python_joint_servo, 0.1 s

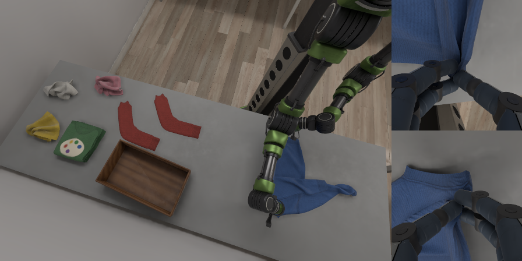R joints 38 24 68 48 -94 88, 554 -462 870, 8 12 -99, -55 -82 -15, 0, tips 0 -3 143, 12 6 146, -12 8 147. L joints -60 2 94 50 -73 111, 212 -229 870, -14 -21 -97, -54 -80 26, 0, tips 0 5 144, 12 -7 147, -12 -4 146. Torso joints 699. Base. Camera 404 -787 1835, -32 11 -94, 30 95 1
right.servo_j([0.664, 0.413, 1.178, 0.845, -1.644, 1.533])
right.gripper.move(0.000)
right.move_thumb(0.000, -0.003, 0.143)
right.move_index(0.012, 0.006, 0.146)
right.move_middle(-0.012, 0.008, 0.147)
left.servo_j([-1.044, 0.043, 1.639, 0.876, -1.271, 1.937])
left.gripper.move(0.000)
left.move_thumb(0.000, 0.005, 0.144)
left.move_index(0.012, -0.007, 0.147)
left.move_middle(-0.012, -0.004, 0.146)
torso.move(0.699)
base.move(0.000, 0.000, 0.000)

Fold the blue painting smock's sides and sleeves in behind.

right.servo_j([0.694, 0.420, 1.125, 0.815, -1.631, 1.475])
right.move_thumb(0.000, 0.018, 0.130)
right.move_index(0.012, -0.013, 0.136)
right.move_middle(-0.012, -0.012, 0.136)
left.servo_j([-1.117, 0.086, 1.557, 0.806, -1.214, 1.976])
left.gripper.move(0.001)
left.move_thumb(0.000, -0.018, 0.130)
left.move_index(0.012, 0.014, 0.135)
left.move_middle(-0.012, 0.014, 0.135)
